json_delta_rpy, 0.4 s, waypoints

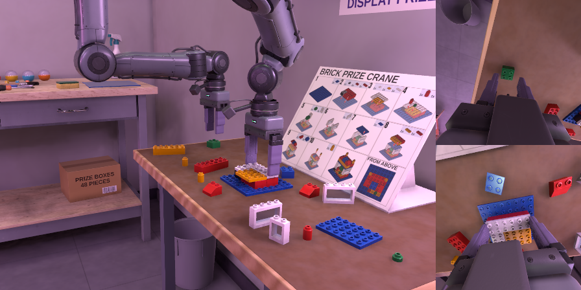R 421 17 46, 0 0 -100, 28 -96 0, 88. L 366 364 62, 0 0 -100, 45 -89 0, 42. Base. Camera 148 -866 332, 18 95 -25, 98 -18 1

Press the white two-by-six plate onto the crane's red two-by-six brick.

{"right": {"position": {"x": -1.1, "y": -0.7, "z": -12.4}, "rotation": {"roll": 0.2, "pitch": -0.2, "yaw": -0.1}, "grip": 0.84}, "left": {"position": {"x": -0.6, "y": 1.2, "z": 0.0}}, "base": {"forward": 0.0, "left": 0.1, "turn_left": 0.0}}
